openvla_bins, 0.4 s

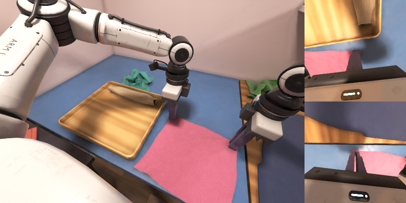R 270 142 416, -6 72 69, -54 56 -63, 7. L 80 59 505, 3 75 66, 43 -60 67, 0. Base. Head 32 42. Camera 398, 0 -74 -67

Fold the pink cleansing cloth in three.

128 128 128 128 128 128 11 127 127 124 128 128 128 42 128 128 128 128 128
